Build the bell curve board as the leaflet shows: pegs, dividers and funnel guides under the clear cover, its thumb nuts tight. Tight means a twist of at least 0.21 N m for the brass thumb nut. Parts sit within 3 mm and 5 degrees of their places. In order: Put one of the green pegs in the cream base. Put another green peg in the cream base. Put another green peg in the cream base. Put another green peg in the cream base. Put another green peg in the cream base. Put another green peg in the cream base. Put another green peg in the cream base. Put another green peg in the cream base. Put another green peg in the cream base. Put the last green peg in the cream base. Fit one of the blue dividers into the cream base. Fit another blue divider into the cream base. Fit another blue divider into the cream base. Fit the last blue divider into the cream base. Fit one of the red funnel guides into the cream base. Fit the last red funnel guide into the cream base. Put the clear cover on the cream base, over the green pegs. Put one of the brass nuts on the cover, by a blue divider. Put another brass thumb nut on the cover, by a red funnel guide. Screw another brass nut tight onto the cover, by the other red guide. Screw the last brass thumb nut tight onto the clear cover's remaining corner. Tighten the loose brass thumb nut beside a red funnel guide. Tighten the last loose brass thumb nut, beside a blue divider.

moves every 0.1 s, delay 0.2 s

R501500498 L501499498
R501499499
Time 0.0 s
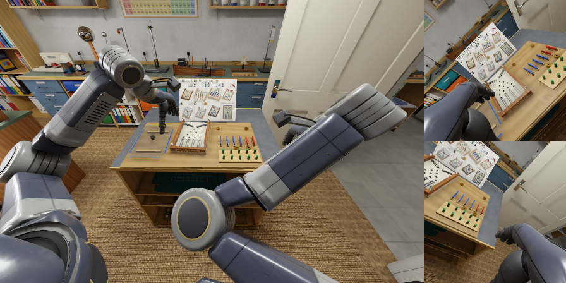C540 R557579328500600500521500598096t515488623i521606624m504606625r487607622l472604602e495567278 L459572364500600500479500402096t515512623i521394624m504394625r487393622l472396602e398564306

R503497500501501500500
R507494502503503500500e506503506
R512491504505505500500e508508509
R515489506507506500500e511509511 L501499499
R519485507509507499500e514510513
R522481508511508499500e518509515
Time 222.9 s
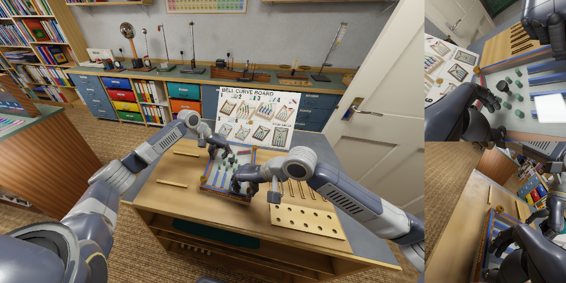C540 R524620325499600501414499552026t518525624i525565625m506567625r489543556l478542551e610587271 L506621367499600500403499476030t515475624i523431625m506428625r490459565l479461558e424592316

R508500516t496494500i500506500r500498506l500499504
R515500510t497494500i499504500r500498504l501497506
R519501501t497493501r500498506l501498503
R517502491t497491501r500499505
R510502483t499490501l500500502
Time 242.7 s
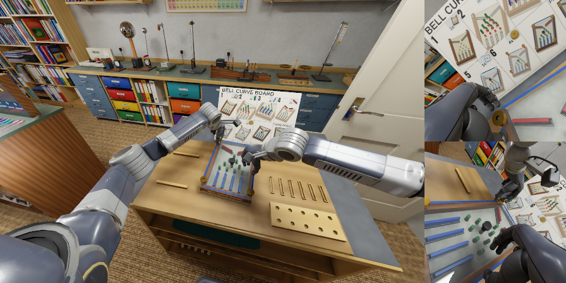C540 R536614346501600498459503591035t515522624i523572626m506572625r490540566l478539559e610553277 L507620395500600500474500403043t515482624i523425626m506424626r490459565l478461559e438583323

R502505518500482500500
R502508518500482500500
R501510513500486500500
R500511507500493500500
R500508501
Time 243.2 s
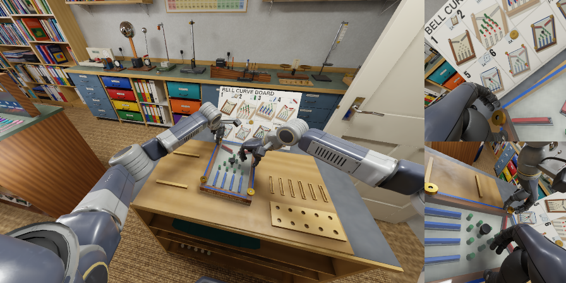C540 R537617356502600497433503574035t515522624i523572626m506572625r490540566l478539559e607562281 L507619395500600500474500403043t515482624i523425626m506424626r490459565l478461559e438582323

R500503499501499500500
hold
hold
hold
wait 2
R500499498
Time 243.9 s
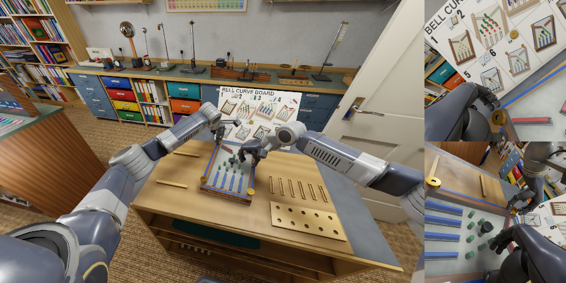C540 R537620357502600498431503572035t515522624i523572626m506572625r490540566l478539559e606564281 L507619395500600500474500404043t515482624i523425626m506424626r490459565l478461559e438582323

hold
hold
L499499501i500502500m500502500
R500503499 L494499510500498500500t500498500m500502499
R500507499e498501502 L490499520500496500500t501491499i500505499m500505499r500500499l501500499
R500507499 L495499522501495500500t500498500i500502500m500502500r500500501l501500500
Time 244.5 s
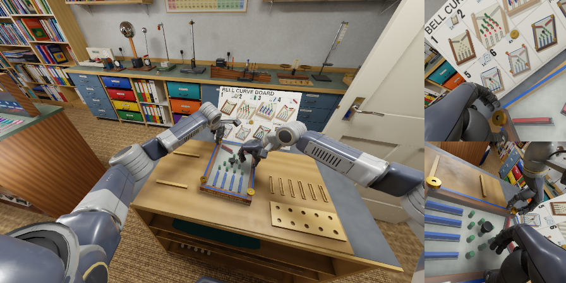C540 R537620357502600498431503572035t515522624i523572626m506572625r490540566l478539559e606564281 L506619397500600500475500403041t515482624i523426626m506426625r490459565l478461559e439582323

R500508498 L504499520501495500500t501492499i500504499m500504499r500500499l500500499
R501509498499500499500 L513500514500495500500t502499500i500498500m500499500r500500501l500500501
R501510498i501502500 L518500507500495500500
L518500496501495500500t503504501
Ri501503501m501502501 L515500488501495500500t503505501
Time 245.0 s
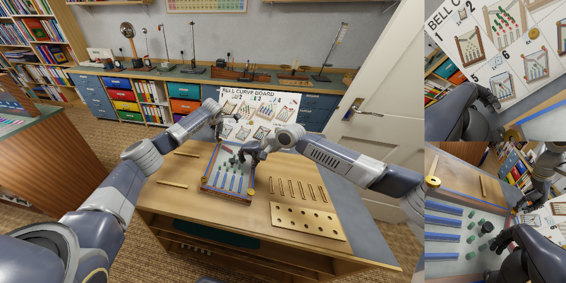C540 R537621357501600499431501573033t515522624i523570625m506571625r490540566l478539559e607565282 L509620407500600499484499401032t513475623i523428625m506428625r490459566l479461559e450578325

Ri501503501 L508501481500496500500t503507501
Ri501504501 L498502479500495500500t502510501
Rm500503501 L486501484500495500500t499511501e482505499
Ri501504501 L479501492499495500500t497509501e482502499
R501510498t499499500 L480500503499495500500t497504501
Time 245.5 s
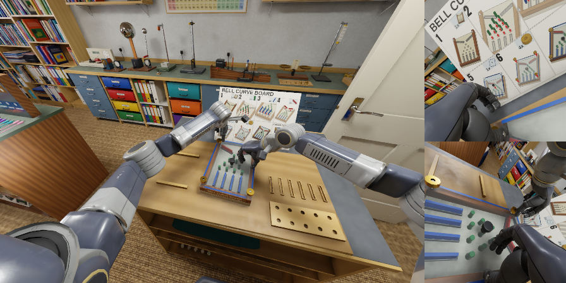C540 R536621357501600499431501573034t516523624i524571625m507571625r490540566l478539559e606565282 L510619400500600501493501400039t518481624i523427625m506427625r490459566l479461560e446580325

Ri501504502m500502502 L484501511500495500500t497500500
L492500516500495500500t497497500
Ri501505502 L501500518500496500500t498495500
L511500514500496500500t501493500
Ri501507501m500504501 L517500507500495500500t503492500
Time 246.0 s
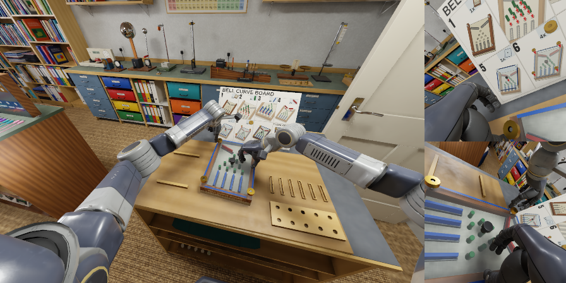C540 R537621358501600499431501573033t515522624i524570625m507571625r490540566l478539559e607565282 L504619405500600500502500400044t511486625i523427625m506427625r490459566l479461560e447578326

L519499497501495500500t507493500
Ri501508501 L518500487501495500500t509497500
Rm500505501 L510501481500495500500t509503500
Ri501509502m500505502 L499502479499495500500t506509501
L488502483500495500500t501511502
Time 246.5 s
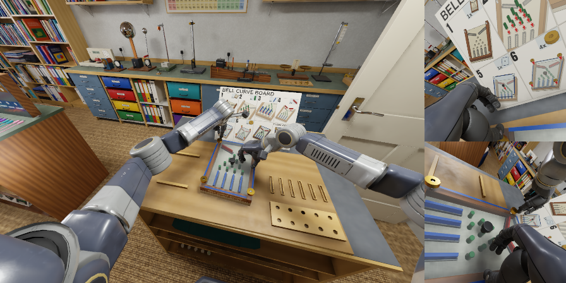C540 R536621357500600499431501573034t515522624i524570625m507571625r490540566l478539559e606565281 L511619403500600501511501401027t518470623i523427625m506427625r490459566l479461560e453577325

Rm499504502 L480502490500495500500t497511502e483503500
Ri500508501 L478502502499495501500t495508501
L480501511499495501500t493503500
L489501517500495500500t493497499
Rm500502501 L498501520500495500500t494492499
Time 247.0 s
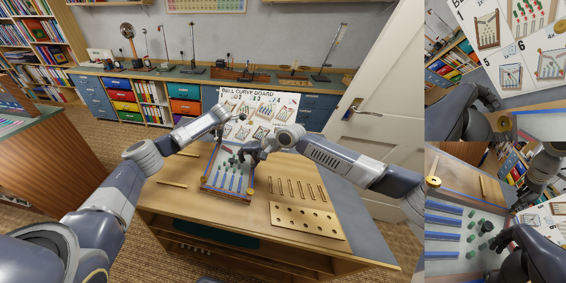C540 R537621358500600500431500572036t515522624i523572626m506573625r490540566l478539559e607565282 L503620401500600500520500402047t519489625i523427625m506427625r490459566l479461560e447579326

Ri501508501 L509500516500495500500t499489499
L517499508501495500500t504489500
L520500498501496500500t507491500
L519500488501496499500t509497501
Ri501510501 L510501481500495499500t509504502
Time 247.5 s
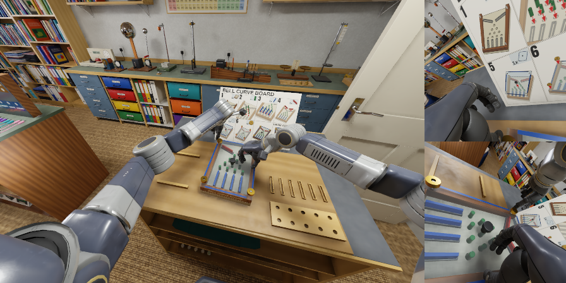C540 R537621358500600499431501573034t515521624i523570625m506571625r490540566l478539559e607565282 L507620407499600500529500404030t509473623i523427625m506427625r490459566l479461560e458575326

Rm501504501 L499502479500495500500t506510502
Rm501504502 L488502483500495501500t501514503
Ri501510502 L481502490499495501500t496514502e483503500
L477502501499495500500t493510501
L479501510499495500500t492504500
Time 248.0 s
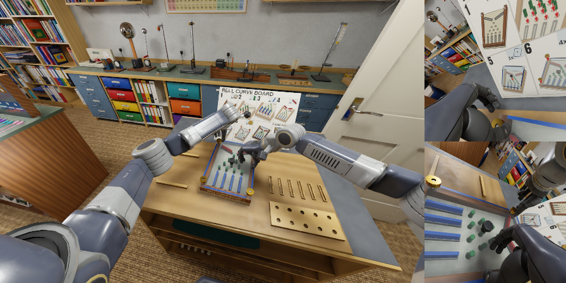C540 R536621358500600500431501572035t515522624i524572625m507573625r490540566l478539559e606565282 L506620399500600501537501407039t524482625i523427625m506427625r490459566l479461560e453578326

Ri501508501 L488501517500495500500t492497499
Rm500502501 L498501520500495500500t494491499
Rm500502501 L508500516500495500500t499487499
L516500509501495500500t506486500
L520500498501495500500t510490500
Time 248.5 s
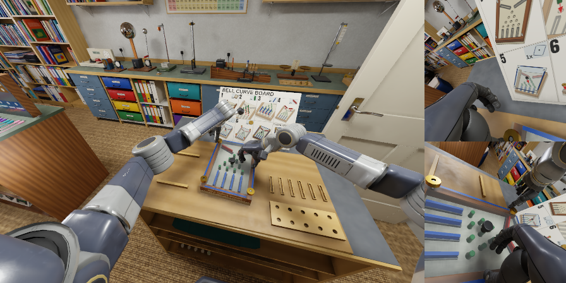C540 R537621358501600500431501573035t515522624i524571625m506572625r490540566l478539559e607565282 L502620406500600499545499411043t505485623i523427625m506427625r490459566l479461560e459575326

L519501488500495500500t511497501
L510501481500495500500t509504502
L501501479500495500500t505511503
Ri501510501 L489501482500495500500t499515503
L482502487499495500500t494515502
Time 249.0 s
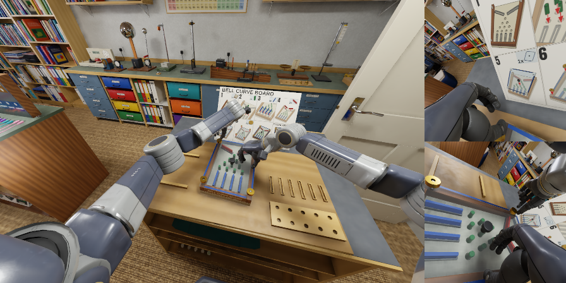C540 R536621357500600499431501572035t515522624i524571625m507572625r490540566l478539559e606565281 L507619401500600501553501415026t524468623i523427625m506427625r490459566l479461560e463575325

Ri500510501 L483497492t493511501e485499502
L491490496t492503500
L503489498t493499500
Ri500509501m500502502 L512493498t496496499
Ri501509502 L513499498t499495499
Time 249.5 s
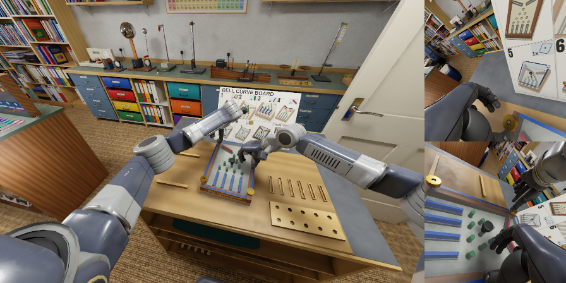C540 R537621358501600500431501572036t515522624i524572625m506572625r490540566l478539559e607565282 L504616397500600500557500418043t516485625i523427625m506427625r490459566l479461560e458575326

L509505498
L504510499
Ri501508501 L500513500
L499509501
hold
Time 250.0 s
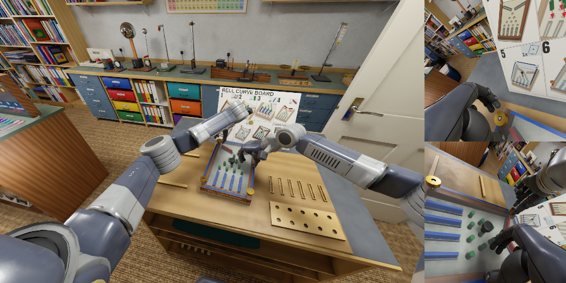C540 R537621358500600500431500572036t515522624i524572626m506572626r490540566l478539559e607565282 L508619396500600500557500418038t515480624i523427625m506427625r490459566l479461560e461576325

Ri501508501 L499500500
hold
Lt500497500i500503500m500503500
L499501500500501500500t500496500i500504500m500504500
L499501500501503500500i500504500m500504500
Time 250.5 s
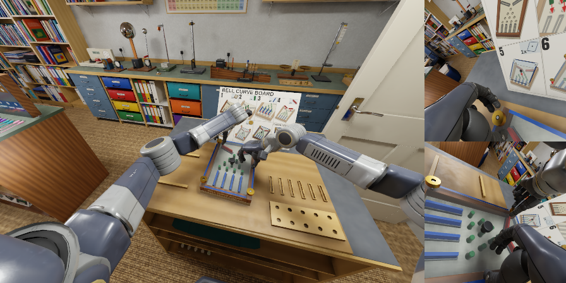C540 R537621358500600500431500572035t515522624i524572626m506572626r490540566l478539559e607565282 L508620396500600500557500418037t515480624i523428625m506428625r490459566l479461560e461576325

Rm499503501 L499501501501504500500t500496500i500504500m500504500
L499501501500503500500i500504500m500504500
Ri501507500 L499501500499503500500t500497500i500504500m500504500
L499501500500504500500t500497500i500504500m500504500
Rm500503501 L499500500500504500500t500496500i500504500m500504500
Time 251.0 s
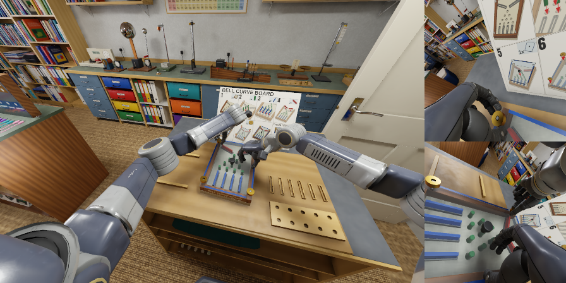C540 R537621358500600500431500572036t515522624i524572625m506572625r490540566l478539559e607565282 L508620396500600500552500415025t515474624i523434625m506435625r490459566l479461560e459577325

L499500500500503500500t500501500i500505500m500499500
Rt500501500i500505501m501502501 L500501500500503500500t500495499i500502499m500502499
Rt501505499i500499500m500498500r500500499 L500501499500505500500t501483495i499507497m500507497r500500497l500500498
Rt501510498i499497500m500496499r500500497l501500497 L500500499500513500500t501478494i498508497m500509497l501500497
Rt501510498i499496500 L499500500500521500500t501481494i498509497m499509496r500500497
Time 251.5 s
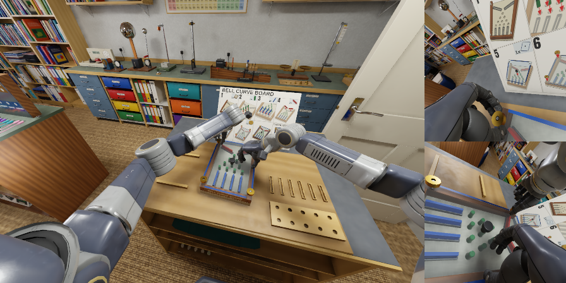C540 R537621358501600499431501572035t515522624i524573625m506572625r490540566l478539559e606565282 L508620396500600501546501411021t516472624i524436625m506436625r490459566l479461559e457578325

Rm500497499r500500497 L499500500500525500500t501481494i498511497m499510496r500500497l501499497e474504500
Rt499492502i500501501m500503501r500500502l500500502 L499500500500526500500t501478493i499512497m499511496r500500497
Rr500500502l500500502 L499500500500526500500t501475491i499514495m500512495r500500497l500500498
Ri501502501 L499500500500526499500t501472490i498515495m500512495r500500497l500500498
Rt500493501i501502501r500500502l500500501 L499500500500526499500l500500498
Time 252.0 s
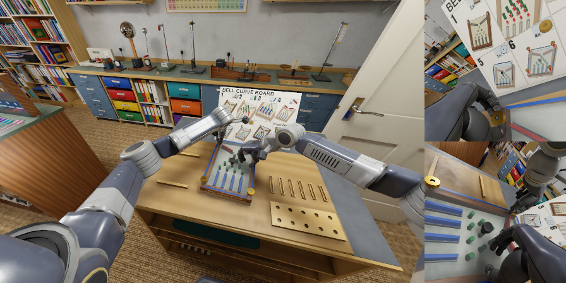C540 R536621358500600499431501573028t515527624i523571625m506570624r490540565l479539558e607565282 L508620396500600501503501400019t516471624i524437625m506438625r490459561l479460555e444581325

Rt500493501m501502501r500500501 L500500500500526500500r500499497l500499498
Rt499493501i501502502m501503501r500500501 L500500500500526500500l500499498
Rt499493501 L501500499500525500500t501480493i498512496m500507497e491500498
L501500499500515500500r499499499l500499499
Rt500498500m500502501 L501499499500505500500t500478492i498514495m500508496
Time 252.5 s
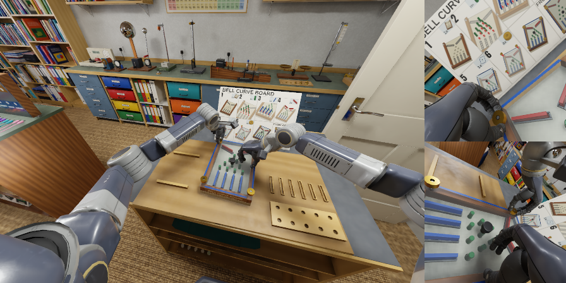C540 R537621358500600499431501573036t515520625i524571625m507572625r490540566l479539559e607565282 L508620396500600501456501410018t516470624i523436625m506439624r490459557l479459552e436583323

Lt500480493i499513496m500507497r499499499l500499499
Rt500501500i500504501m500501501 Lt500478492i499514495m500509496r500499499
Rt500502500 L501500499500502500500t501473489i498516494m500511495
Rt500503500 L501500499500511500500
L501500499499521500500
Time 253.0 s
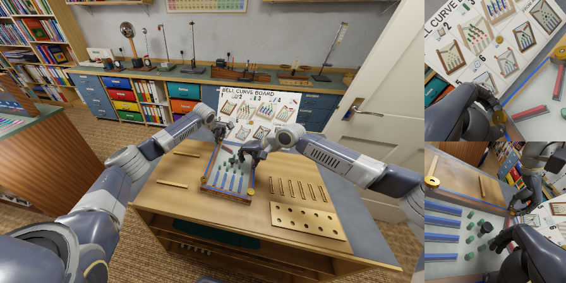C540 R537621358500600500431500573038t515519625i524571626m507573625r490540566l479539559e607565281 L508621396500600501451501413018t516470624i524436625m506439624r490457556l478458551e436583323

Rt500503499 L501500499499525500500t501474490
Ri501504500 L501499498500526500500
Ri501505500m499500500 L501499498500526500500
L502500498500525500500
Rt500499501 L502499497500516500500t499474490i498517494m499509496
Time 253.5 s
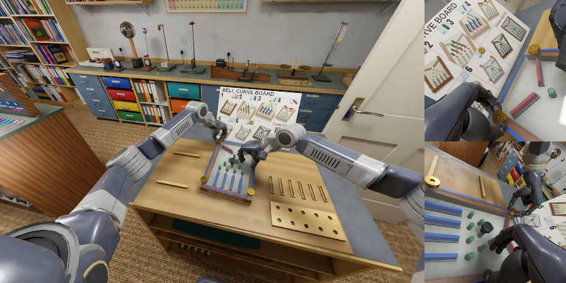C540 R536621358500600500431500573034t515523624i524571625m507572625r490540566l479539559e607565281 L507620396501600500419501441017t517470624i523435625m506440624r490457556l478458551e438583323

Rm500500501
hold
Ri500505501 Lt497474490
Rt500498500 L501500497500503500500
Rt500497500 L501500497499510500500
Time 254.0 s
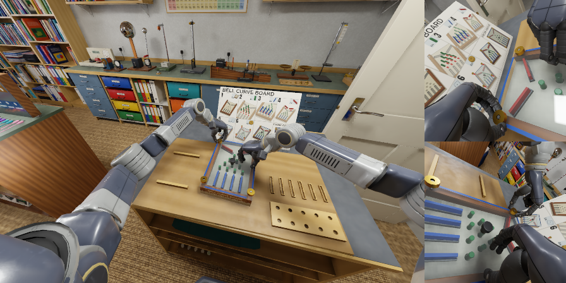C540 R537621357501600499431501573034t515523624i524571625m506572625r490540566l479539559e607565281 L508620396501600501412501453017t518470624i523435625m505440624r490457556l478458551e440582323

L501500497499517501500
Ri501506502 L501500497500521501500t496474490i498518494
Rm501499502 L501500497500521501500
L501499497500514501500t494475490m501507497
Rt500500501
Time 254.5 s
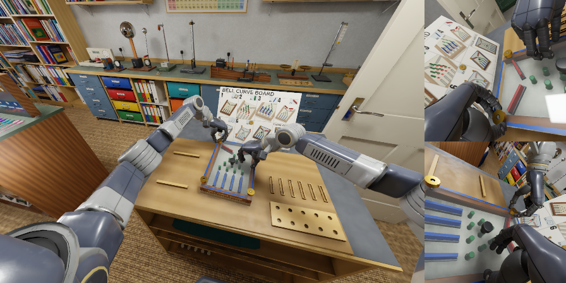C540 R537621358501600500431501573036t515521624i524571625m506573625r490540566l479539559e607565281 L507621397501600500402501479017t519469624i524435626m505441624r490457556l478458551e448577325

Rt500501500i500506501
Ri500507501 L501499497499501500500
hold
Lt492475490
Ri500507501m500500501 L500500499500500500500
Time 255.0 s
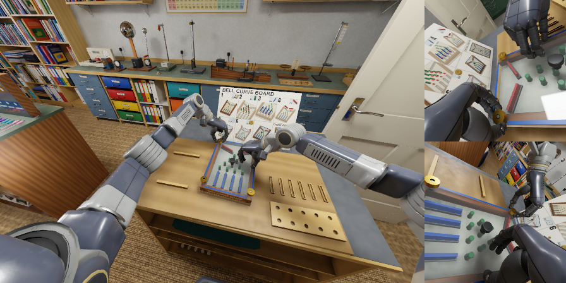C540 R537621358500600500431500572035t515522624i524571626m506572626r490540566l479539559e607565281 L508621397501600500401501483017t519470624i524435626m505441624r490457556l478458551e450576326

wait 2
Ri500507501m500499500
L500500499500500500500
Lt491475489
hold
Ri500507500
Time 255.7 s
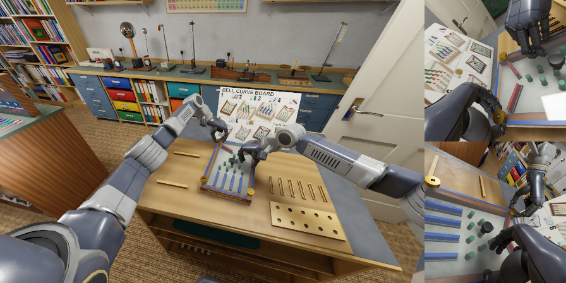C540 R537621358500600500431500572035t515522624i523572626m506572625r490540566l479539559e607565281 L507621397501600500402501482017t518470624i524435626m505441624r490457556l478458551e450576326

Lt494476491m501506498
Lt495488497i499509498m501503499
Ri501506501 Lt500501500i500499500m500500499
Ri501505501 Lt500501500i500498500m500498500
Lt500502500i499497500m500497500
Lt499503500i500497500m500496501
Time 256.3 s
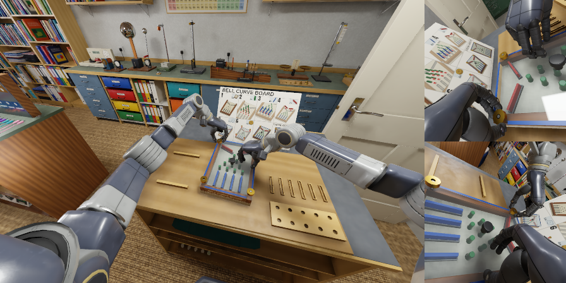C540 R537621358501600499431501572036t515522624i523573625m506572625r490540566l479539559e607565282 L507621397501600500402501481020t518472624i525433626m505440624r490457556l478458551e450576326

Li500497500m500497500
Ri501504502 Li500499500m500497500
hold
Lm500499500
Ri501504501 Lt499500500m500498500r500502504l500502504
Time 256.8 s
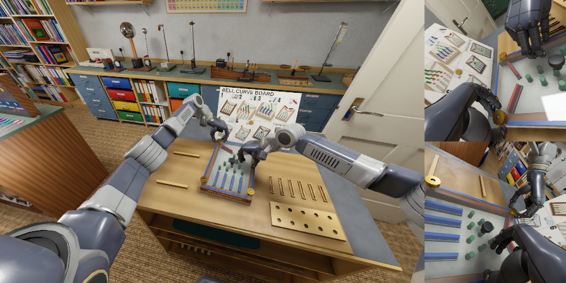C540 R537621358500600500431501573036t515522624i524573625m506572625r490540566l479539559e607565282 L508621397501600500402501482027t517475624i524430626m505435624r490457556l478458551e450576326

Lm501497500r500501504l500501503
Lt499500500i499501499r500502507l501502506
Rm500501500 Lm501498501l501501503
Lt499500500r500500504l500500503
Ri501503500 Lt499506500i500494500m500494500r500500502l500500502
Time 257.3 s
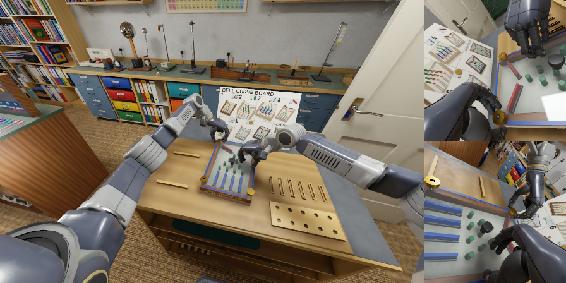C540 R537621358500600500431500573035t515522624i524573626m506571625r490540566l479539559e607565281 L507621397501600500402501482028t516475624i524431625m506432624r490459562l478460556e450576326

L501499498500501500500t499507500m500494500r500500502
L501499497500502501500
L501499497i500498500r500500501l500500501
Ri500502501m500501501 L500498498m500499500r500500501
L499492499
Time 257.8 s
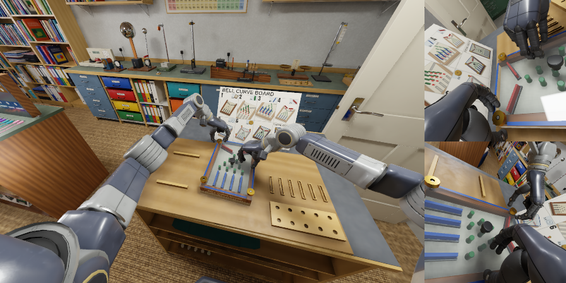C540 R537621358500600499431501573036t515522624i524573625m506572625r490540566l479539559e607565282 L508620396500600500401500484041t515481624i524425625m506426625r490460565l478460558e450576326

L499485497500498500500
Ri500501501 L497483489500494500500l501501501
L494485481500491500500
L491488474500488500500
L490490468499485500500
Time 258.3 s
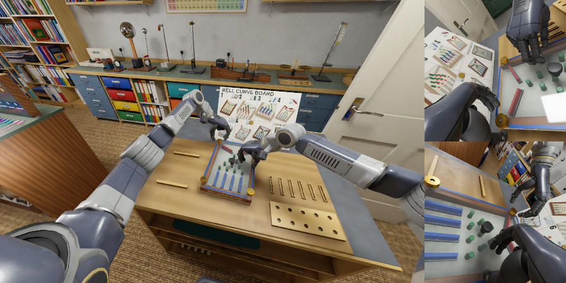C540 R536621358500600500431500573036t515521624i524573625m506571625r490540566l479539559e606565282 L507614393500600500402500478042t515482624i524425625m506425625r490460566l479461560e441579325

Rt500501500 L490493464499482500500e463517486
Rm500502501 L491494462500481500500e465514484
Ri500501501 L491496461500481499500e471514484
L490497462499481499500e476513484
L489498462499481500500
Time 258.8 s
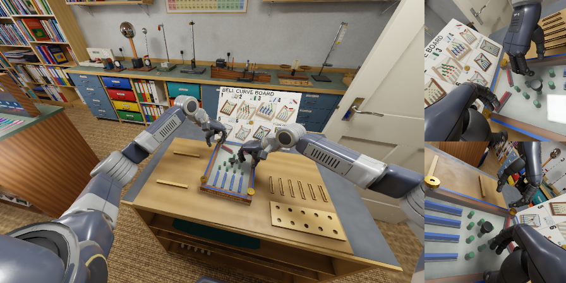C540 R537621358500600500431500573035t515522624i524573625m506571625r490540566l479539559e607565282 L502610375500600501414501449042t515482624i524425625m506425625r490460566l479461560e422589316

Rm501502501 L490500462499481500500
Rm501503501 L490501462499481500500
Ri501501501 L490502462499481501500
L489505462499481501500e492508490
L489508462499482500500e494509490
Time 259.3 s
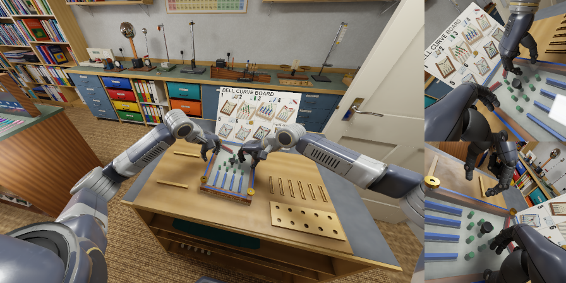C540 R537621358500600500431500573035t515522624i524572626m507571625r490540566l479539559e607565282 L495609354501600501438501422042t515482624i524425625m506425625r490460566l479461560e413595309

L491511466499484500500e498511491
Rm500502500 L493516474499487501500
Ri500501500 L496518484499492501500
Ri500500499m499502500 L498517493
L500512498
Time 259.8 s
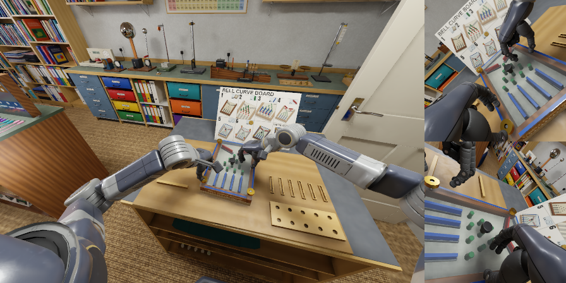C540 R537621358500600500431500573035t515522624i524572626m507573626r490540566l479539559e607565282 L491615337501600501463501407042t515482624i524425625m506425625r490460566l479461560e411602303

Rt500499500
hold
Ri500499501m500500501 L500500500
hold
hold
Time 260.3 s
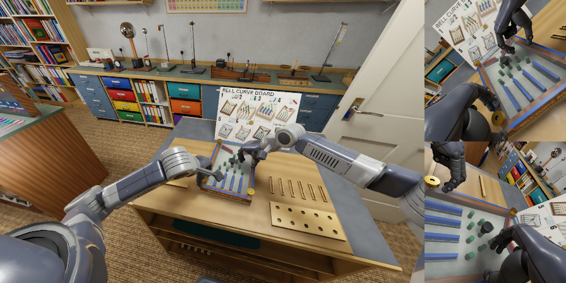C540 R537621358501600499431501573036t515522624i524572625m506573625r490540566l479539559e607565282 L490620336500600500464500407042t515482624i524425625m506425625r490460566l479461560e411604301

L501500500
L500500502500499500500t500498500i500502500m500502500
Rt501500500 L495500512t501494500m500503500r500500499l500500499
L492500522500499500500t500498500m500502500r499500500l500499500
Rm500500501 L497500524500498500500t500493499i500503500m500503499r500500499l500499499e500493506
Ri501500501 L506500521t501484497i499506499m500506498r500500497l500500498
